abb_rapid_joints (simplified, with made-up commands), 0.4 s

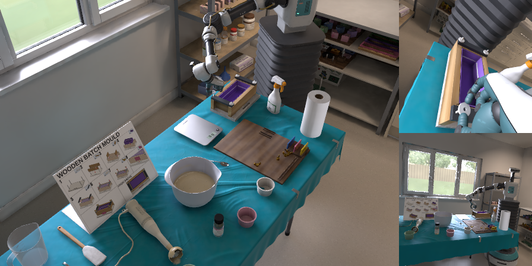R joints -10 72 78 104 -98 -122, 223 -549 125, -6 -2 -100, -34 94 0, 9, tips 18 30 107, 18 63 108, 6 44 64, -11 42 57, -22 42 52. Torso joints 407. Base. Camera 1924 -1081 1434, -72 19 -67, 26 97 0
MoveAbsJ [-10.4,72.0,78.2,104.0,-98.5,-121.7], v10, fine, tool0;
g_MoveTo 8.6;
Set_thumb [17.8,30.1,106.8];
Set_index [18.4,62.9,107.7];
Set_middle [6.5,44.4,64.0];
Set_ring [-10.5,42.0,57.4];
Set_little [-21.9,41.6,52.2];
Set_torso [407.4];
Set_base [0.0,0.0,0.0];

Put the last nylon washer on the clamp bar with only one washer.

MoveAbsJ [-8.8,69.9,77.5,101.6,-99.6,-121.6], v30, fine, tool0;
g_MoveTo 0.0;
Set_thumb [18.0,34.5,105.1];
Set_index [19.0,58.5,105.7];
Set_middle [6.5,44.4,63.9];
Set_ring [-10.7,42.2,57.2];
Set_little [-21.2,40.7,52.8];
Set_base [0.1,0.1,0.0];
